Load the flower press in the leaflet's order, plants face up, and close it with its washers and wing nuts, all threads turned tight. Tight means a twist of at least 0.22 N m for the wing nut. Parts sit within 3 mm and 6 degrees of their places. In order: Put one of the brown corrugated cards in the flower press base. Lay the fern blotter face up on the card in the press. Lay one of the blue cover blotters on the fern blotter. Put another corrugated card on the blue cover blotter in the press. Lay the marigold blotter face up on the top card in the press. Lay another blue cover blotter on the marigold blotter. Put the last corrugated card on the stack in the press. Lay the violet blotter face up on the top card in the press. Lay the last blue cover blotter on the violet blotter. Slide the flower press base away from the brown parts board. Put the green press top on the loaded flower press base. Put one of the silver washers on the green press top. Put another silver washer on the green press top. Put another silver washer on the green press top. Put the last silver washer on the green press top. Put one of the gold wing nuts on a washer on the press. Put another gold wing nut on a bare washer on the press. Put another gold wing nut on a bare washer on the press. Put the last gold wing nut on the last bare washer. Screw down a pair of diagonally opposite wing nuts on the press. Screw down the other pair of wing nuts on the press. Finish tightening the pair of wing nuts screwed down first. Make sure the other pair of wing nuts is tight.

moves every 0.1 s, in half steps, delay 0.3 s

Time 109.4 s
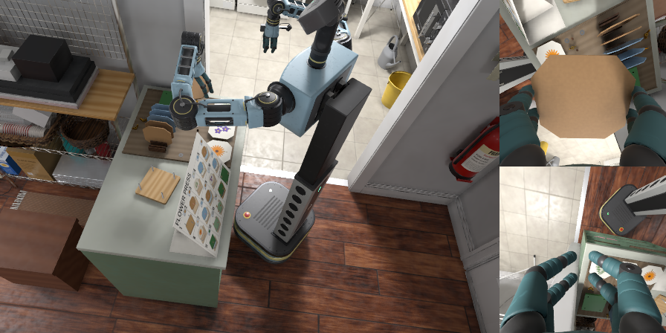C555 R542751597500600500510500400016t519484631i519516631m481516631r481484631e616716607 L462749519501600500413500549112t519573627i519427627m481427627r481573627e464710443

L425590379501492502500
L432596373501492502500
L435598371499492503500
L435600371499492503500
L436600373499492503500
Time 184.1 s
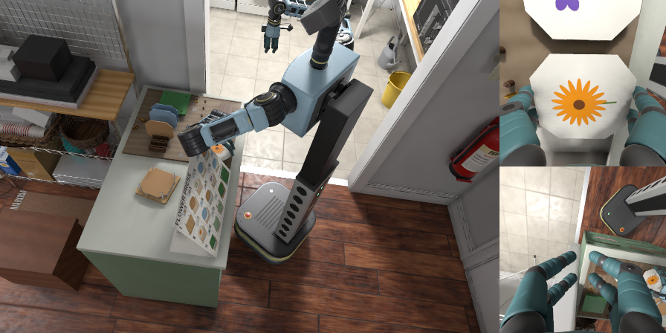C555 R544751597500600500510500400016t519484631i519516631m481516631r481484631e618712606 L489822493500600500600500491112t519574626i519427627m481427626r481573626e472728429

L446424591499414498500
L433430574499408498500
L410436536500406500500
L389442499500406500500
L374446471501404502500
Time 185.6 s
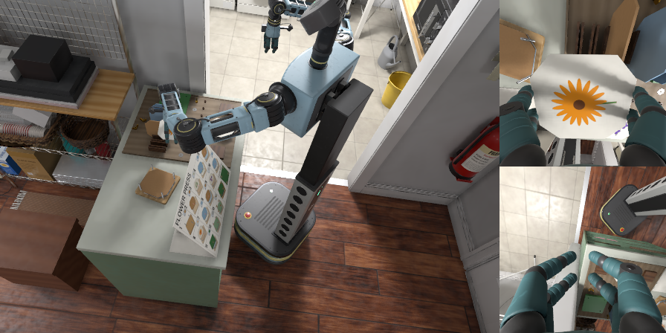C555 R544752597500600500510500400016t519484631i519516631m481516631r481484631e618712606 L439791494501600500499500600112t519574626i519427627m481427626r481573627e470717426

L471554375498416501500
L471552375498416501500
L471552375500416500500t500496501i500505502
L472548382501420502500
L475546391501426502500
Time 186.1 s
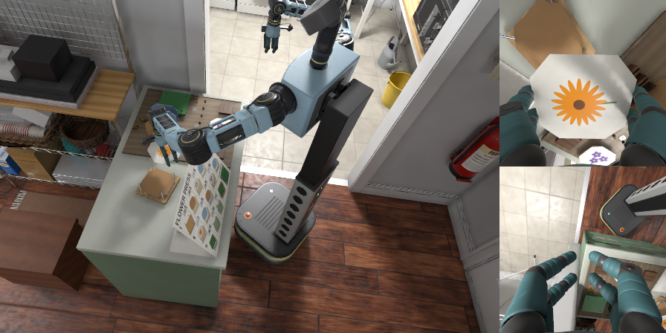C555 R544751597500600500510500400016t519484631i519516631m481516631r481484631e618712606 L432801470500600500444500583112t519574626i519427627m481427626r481573627e475716414

L481536413499440503500
L487524437498458501500
L492512463498476501500
L497506481
hold
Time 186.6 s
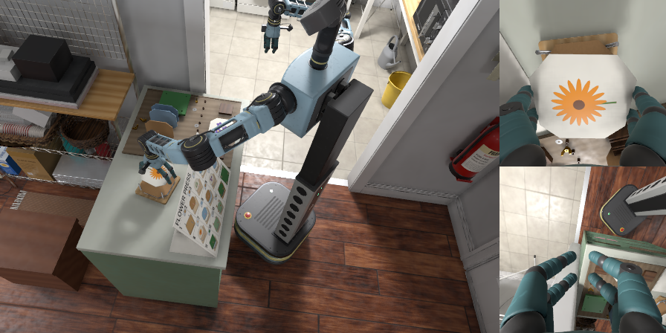C555 R544751597500600500510500400016t519484631i519516631m481516631r481484631e618712606 L426811448500600501410500543112t519573626i519427627m481427626r481573627e479715408

hold
hold
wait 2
L503496501
L504496503
hold
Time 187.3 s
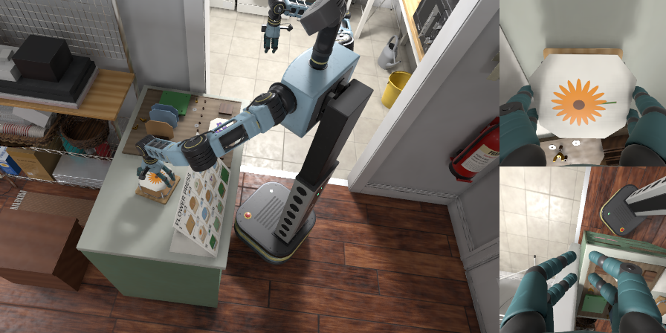C555 R544751597500600500510500400016t519484631i519516631m481516631r481484631e618712606 L425813443500600500406500533112t519573626i519427627m481427626r481573627e479716408

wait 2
L502502499500498500500
L504506498
L504512498
L504514498
L503512501502500499500e494502510
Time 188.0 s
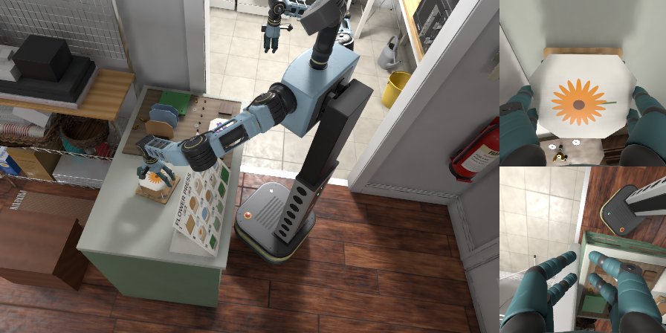C555 R544751597500600500510500400016t519484631i519516631m481516631r481484631e618712606 L425813444500600500406500533112t519573626i519427627m481427626r481573627e479716408

L503512501
L503514501
L503520501
L502528499
L502534499
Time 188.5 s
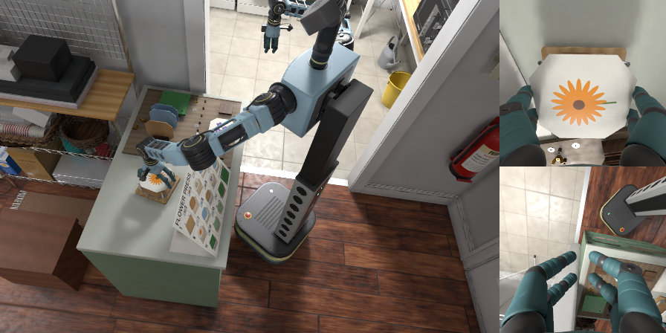C555 R544751597500600500510500400016t519484631i519516631m481516631r481484631e618712606 L425816443501600501405500533112t519573626i519427627m481427626r481573627e478716409

L502540499
L503542501t500497502i500504502m500503502r500496502
L503532501t500499501i500501501m500501501r500499501
L502520499t500501499i500499499m500499499r500501499
Lt500502498i500498498m500498498r500502498
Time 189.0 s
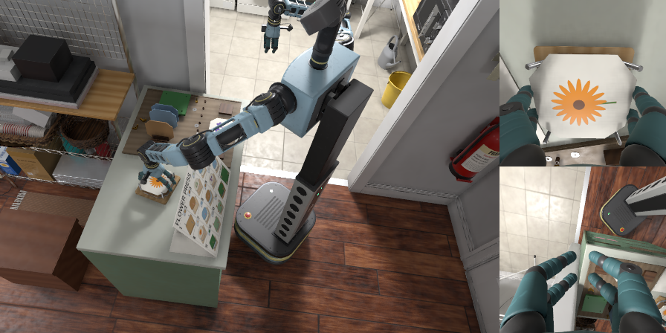C555 R544751597500600500510500400016t519484631i519516631m481516631r481484631e618712606 L425821443501600501405501533112t519573626i519427627m481427626r481573627e477719412

Lt500502498
Lt500501500i500497498m500498499r500504498
L503496501t500502500i500497498m500497499r500504498
L503484501t500503499i500497498m500497498
L502468499
L502440499t500502498
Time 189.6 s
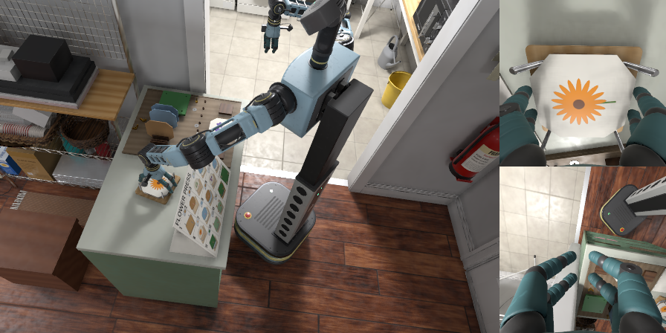C555 R544751597500600500510500400016t519484631i519516631m481516631r481484631e618712606 L425826443501600501405500533112t519575624i519424625m481424625r481576625e477722414

L504416503t500502499i500499500r500501499
L505398518501500497500m500499500
L506392542504502495500
L509396577511506492500
L511402607516508487500
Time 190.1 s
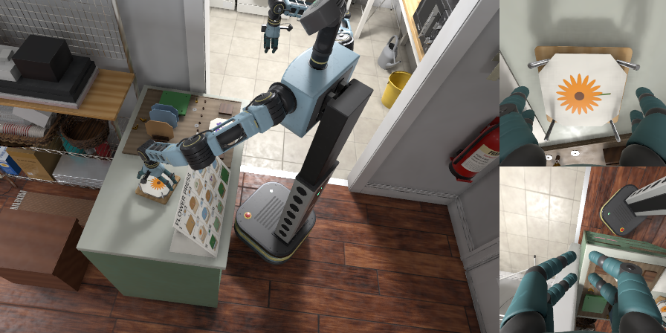C555 R544751597500600500510500400016t519484631i519516631m481516631r481484631e618712606 L425820443500600501405500533112t519578623i519421623m481421623r481578623e478718410

L514406630519510485500
L519408644520512483500
L525406647521512484500
L537402643523514483500
L548396635524514485500e476488540
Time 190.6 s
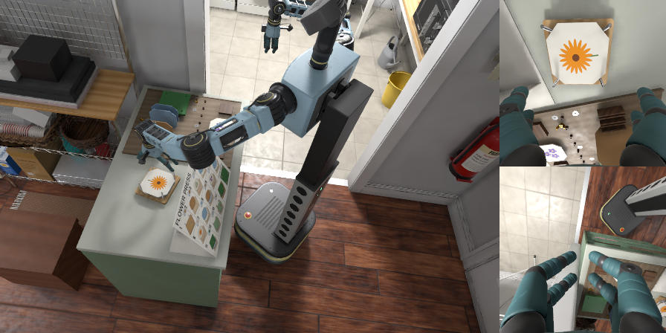C555 R544751597500600500510500400016t519484631i519516631m481516631r481484631e618712606 L426800456505600506406502535112t519580623i519421623m481420623r481579623e478713409

L560392627524512485500e481486533
L566386621525512487500
L570386617526512484500
L570386617526512484500
L572388616526512484500
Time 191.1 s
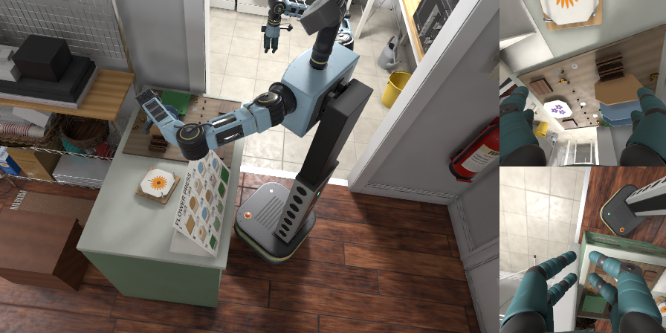C555 R544751597500600500510500400016t519484631i519516631m481516631r481484631e618712606 L434779487517596521411506544112t519580623i519421623m481420623r481579623e473712417

L576394614524512485500
L580404609525510487500
L586420604523510488500
L592432598523510488500
L598444596521508489500
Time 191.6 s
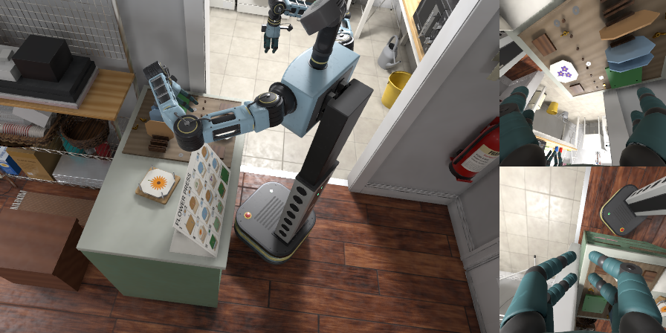C555 R544751597500600500510500400016t519484631i519516631m481516631r481484631e618712606 L446759508527591533415506552112t519580623i519421623m481420623r481579623e469710424

L598448593522508491500
L600452592522508491500
L599454590522508491500e491500552
L596456588522508491500
L587458579520506492500
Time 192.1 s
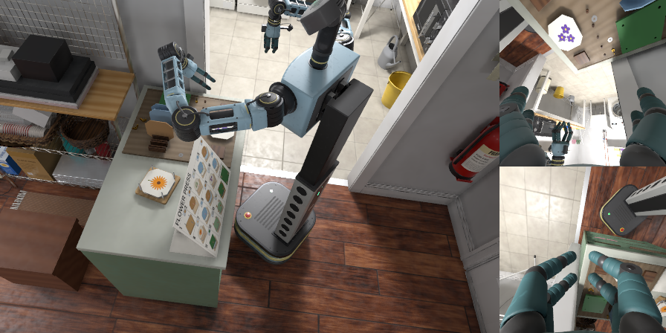C555 R544751597500600500510500400016t519484631i519516631m481516631r481484631e618712606 L463744529536583544419505558112t519580623i519421623m481420623r481579623e467711433

L569468563517506493500
L550476544
L529486525507502496500
hold
hold
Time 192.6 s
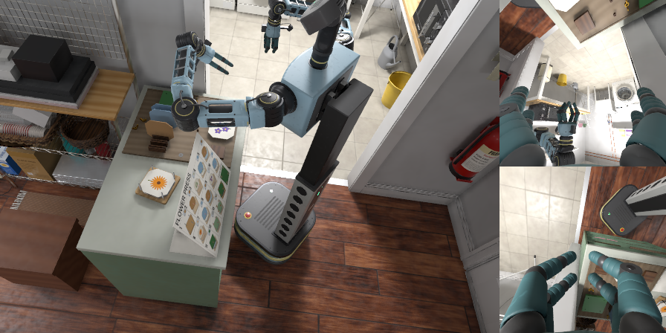C555 R544751597500600500510500400016t519484631i519516631m481516631r481484631e618712606 L482736546543574552422501563112t519580623i519421623m481420623r481579623e465711444

hold
hold
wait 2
L500500496
hold
hold
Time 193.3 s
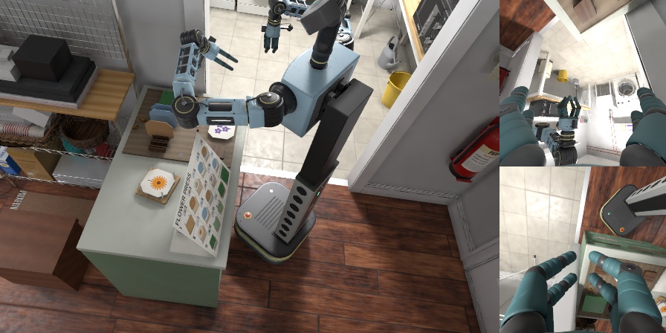C555 R544751597500600500510500400016t519484631i519516631m481516631r481484631e618712606 L486733551545571554423500564112t519580623i519421623m481420623r481579623e465711446

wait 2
B500500502
B500501508
B500503518
B500504528
B500505537
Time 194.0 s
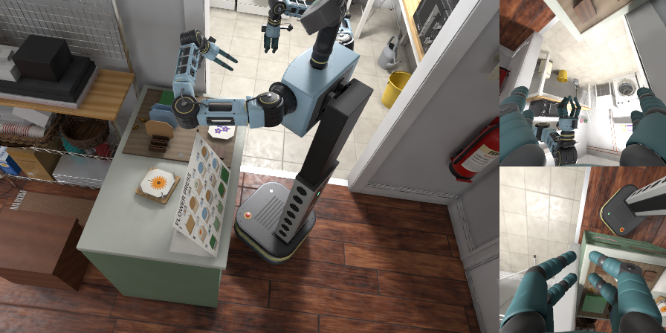C555 R544751597500600500510500400016t519484631i519516631m481516631r481484631e618712606 L486733551545571554423500564112t519580623i519421623m481420623r481579623e465711446

B500506545
B500507553
R501498497 B500508560
B500509566
B500510571
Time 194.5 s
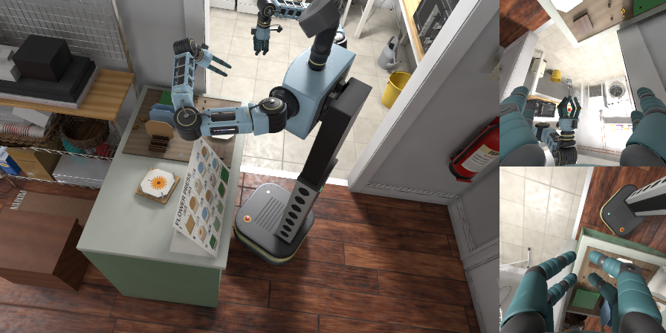C555 R532752591500600500519500402016t519484631i519516631m481516631r481484631e603712608 L479733540539571558417500556112t519580623i519421623m481420623r481579623e469711431

B499510576
B499511579
B500511581
B500511581
B499511581
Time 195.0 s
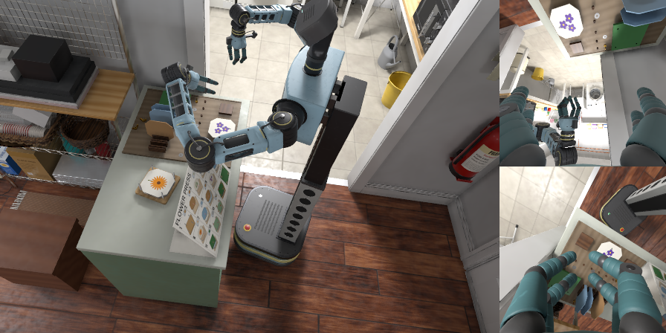C555 R501752569500600500545500411016t519484631i519516631m481516631r481484631e568712604 L464734505522571567405500531112t519580623i519421623m481420623r481579623e483711399

B499511580
B500510577
B500510573
B500510568
B500509562
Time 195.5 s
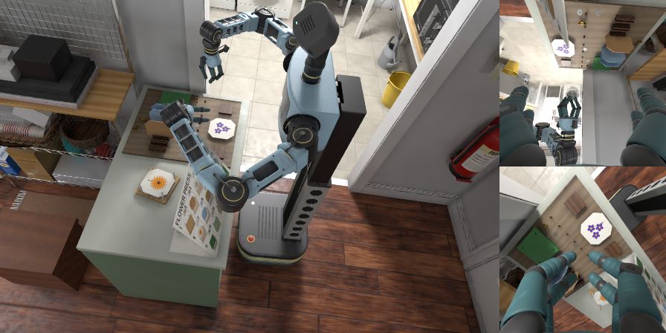C555 R476752534500600500570500428016t519484631i519516631m481516631r481484631e529712588 L460734462501571570400500501112t519580623i519421623m481420623r481579623e509711367

B500507555
B500506548
B500505540
B500504531
B500503521
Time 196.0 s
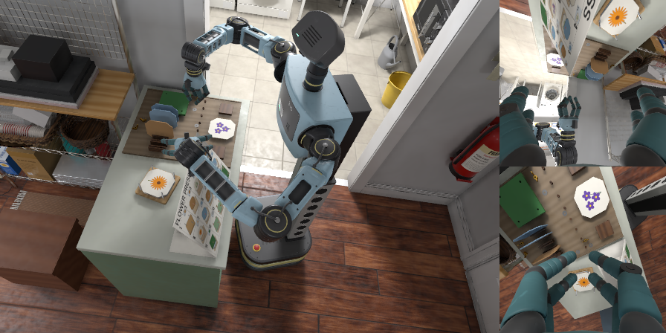C555 R464751502500600500585500448016t519484631i519516631m481516631r481484631e501712567 L466734428484571569403500477112t519580623i519421623m481420623r481579623e537711348

B500502512
hold
hold
hold
hold
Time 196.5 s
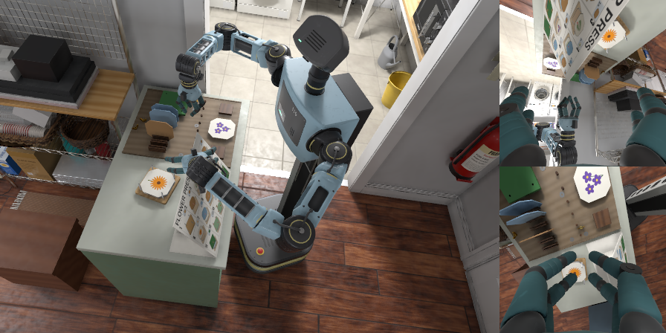C555 R461751488500600500590500457016t519484631i519516631m481516631r481484631e492712556 L471733414477571567406500467112t519580623i519421623m481420623r481579623e550711342

hold
hold
R496508507500508500500t500502499i500497499m500497499r500502499
R484520518500516500500t500505498i500492497m500492497r500508497
R465542538500534500500t500502499i500497499m500497499r500503499
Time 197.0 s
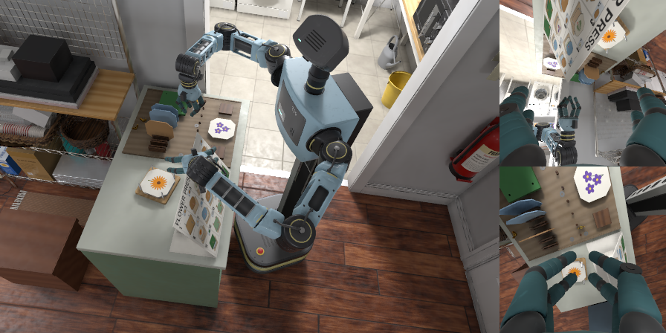C555 R461751488500600500590500457016t519484631i519516631m481516631r481484631e492712556 L471733414477571566406500467112t519580623i519421623m481420623r481579623e550711342

R446562554500550500500t500505499i500492498m500493498r500507498
R429582571500566500500t500497502i500504502m500504502r500496502
R418596581500578500500r500496502
R410604590501584503500
R408606594501586503500t500499500
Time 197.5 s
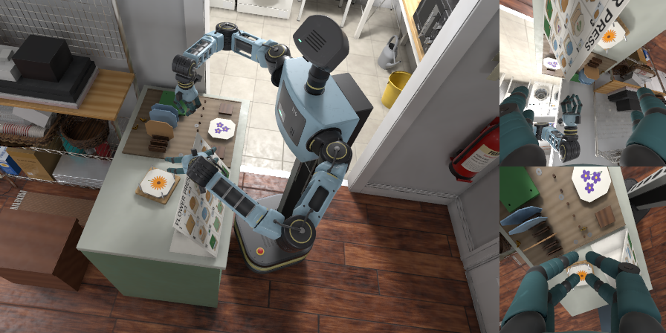C555 R456757492500600500583500444007t519487630i519511629m481511629r481488629e493713558 L471733414477571566406500467112t519580623i519421623m481420623r481579623e550711342

R408604594502586504500
R408596594502586504500
R409580592502582504500
R411560589502574504500
R426540575501560503500
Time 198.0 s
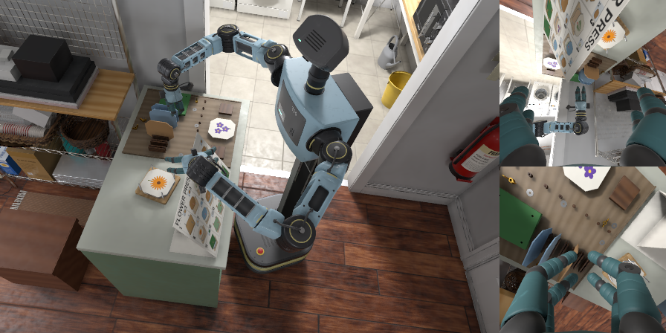C555 R439777509501600500542499409014t519485631i519515631m481515631r481485631e496717560 L471733414477571566406500467112t519580623i519421623m481420623r481579623e550711342

R445522556501544503500
R469510532501526503500
hold
hold
hold
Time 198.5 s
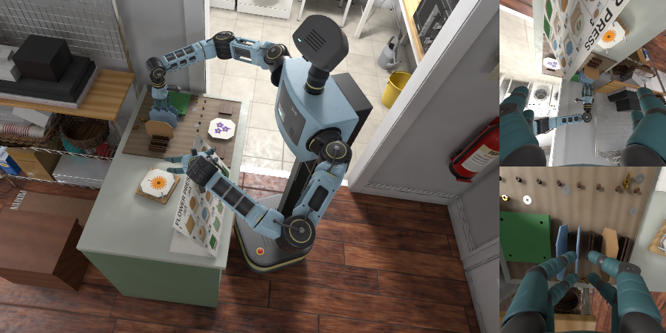C555 R422789525501600500496500400014t519485631i519515631m481515631r481485631e492721554 L471733414477571566406500467112t519580623i519421623m481420623r481579623e550711342

hold
hold
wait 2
R502498497
hold
hold
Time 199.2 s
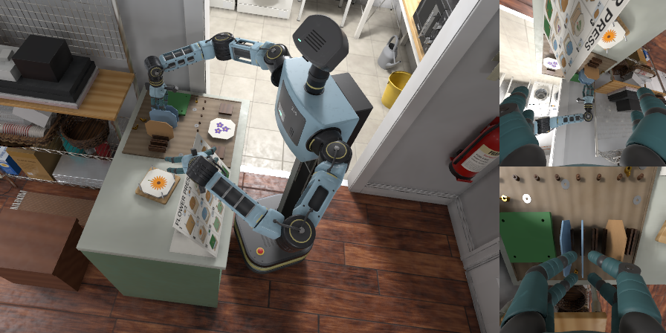C555 R420790527500600500491500400014t519485631i519515631m481515631r481485631e491722553 L471733414477571566406500467112t519580623i519421623m481420623r481579623e550711342

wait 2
R503516499
R503536502
R503552502
R503554499501502503500
R503542499
